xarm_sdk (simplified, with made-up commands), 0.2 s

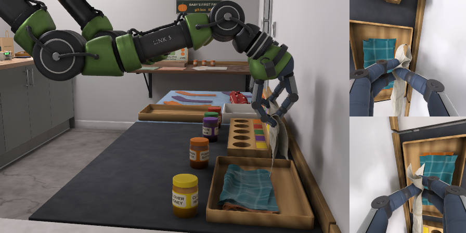R 791 -97 215, 26 0 -97, -97 0 -26, 0, tips 0 11 139, 12 22 145, -12 22 145. L 790 106 215, 26 -1 -97, 97 0 26, 0, tips 0 -10 139, 12 -22 145, -12 -21 145. Base. Camera 702 -955 399, -16 96 -21, 99 17 0
right.set_servo_cartesian([791.4, -97.3, 214.5, -165.0, -0.2, -90.0])
right.set_gripper_position(0)
right.move_thumb(0.0, 11.2, 138.6)
right.move_index(11.5, 21.9, 145.3)
right.move_middle(-11.5, 22.2, 144.9)
left.set_servo_cartesian([790.3, 106.4, 215.2, 164.9, 0.5, 90.1])
left.set_gripper_position(0)
left.move_thumb(0.0, -10.5, 139.3)
left.move_index(11.5, -22.5, 144.8)
left.move_middle(-11.5, -20.5, 145.1)
base.move(0.0, 0.0, 0.0)

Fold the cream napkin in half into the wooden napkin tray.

right.set_servo_cartesian([791.4, -99.1, 214.5, -165.0, -0.1, -90.0])
right.set_gripper_position(3)
right.move_thumb(0.0, 15.8, 135.6)
right.move_index(11.5, 14.6, 142.7)
right.move_middle(-11.5, 15.1, 142.8)
left.set_servo_cartesian([790.3, 105.4, 215.5, 164.9, 0.4, 90.1])
left.move_thumb(0.0, -15.9, 135.7)
left.move_index(11.5, -17.7, 143.6)
left.move_middle(-11.5, -11.3, 142.9)
base.move(0.0, -0.3, 0.0)
